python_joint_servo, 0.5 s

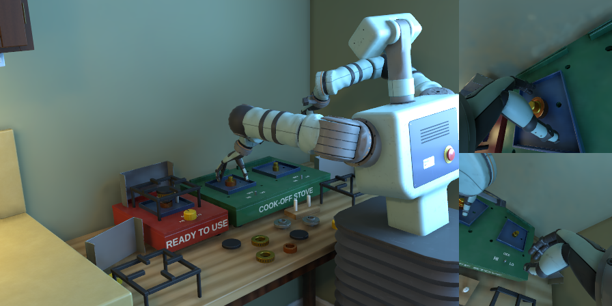R joints 108 55 -80 121 110 -117 148, 471 -103 270, 0 0 -100, 94 -34 0, 16, tips 12 25 104, 20 54 105, 5 53 105. L joints 98 32 -98 68 91 -82 120, 644 101 104, -6 -3 -100, -86 -50 6, 81, tips 13 11 103, 21 -92 103, 5 -89 105. Torso joints 227. Base. Camera -733 1233 724, 74 -61 -28, -64 -77 -4
right.servo_j([1.890, 0.962, -1.388, 2.116, 1.924, -2.038, 2.575])
right.gripper.move(0.016)
right.move_thumb(0.012, 0.025, 0.104)
right.move_index(0.020, 0.054, 0.105)
right.move_middle(0.005, 0.053, 0.105)
left.servo_j([1.711, 0.556, -1.708, 1.191, 1.584, -1.429, 2.099])
left.gripper.move(0.081)
left.move_thumb(0.013, 0.011, 0.103)
left.move_index(0.021, -0.092, 0.103)
left.move_middle(0.005, -0.089, 0.105)
torso.move(0.227)
base.move(0.000, 0.000, 0.000)

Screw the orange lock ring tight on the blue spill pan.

right.servo_j([1.890, 0.961, -1.388, 2.114, 1.923, -2.038, 2.574])
right.move_thumb(0.013, 0.024, 0.105)
left.servo_j([1.709, 0.555, -1.709, 1.187, 1.572, -1.422, 2.098])
left.move_thumb(0.013, 0.011, 0.104)
left.move_index(0.020, -0.089, 0.104)
